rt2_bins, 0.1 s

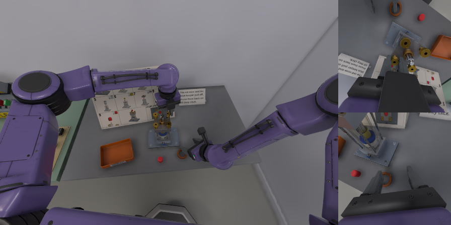R 434 -59 55, 52 45 -73, 66 -76 0, 65. L 522 55 177, 0 0 -100, -45 90 0, 22. Base. Head 6 51. Camera 126 8 684, 62 6 -78, 10 -99 0

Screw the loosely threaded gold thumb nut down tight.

0 128 128 128 128 128 128 78 128 128 128 128 128 85 255 128 128 128 128 128
